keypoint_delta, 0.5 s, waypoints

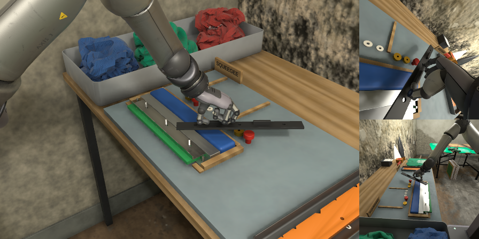R 75 503 705, 0 100 0, 100 0 -2, 23, tips 13 15 91, 13 63 92, 5 38 53, -8 36 47. Base. Camera 582, -2 57 82, 100 3 0

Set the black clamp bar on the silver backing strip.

R396500575524501517482501484t501516495i503484494m500500500r500500500 B500500500
